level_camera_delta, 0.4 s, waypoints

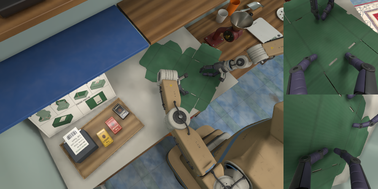R 370 999 549, -60 79 16, -76 -62 20, 14, tips 0 -15 145, 0 16 146. L 245 1007 469, 58 78 23, 36 0 -93, 76, tips 0 47 146, 0 -45 146. Base. Camera 1874, 0 93 38, 100 0 0

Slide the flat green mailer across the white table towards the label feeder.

R498483509499500499515t500485504i500500500 L500486498499500501515t500506500i500492501 B500500500
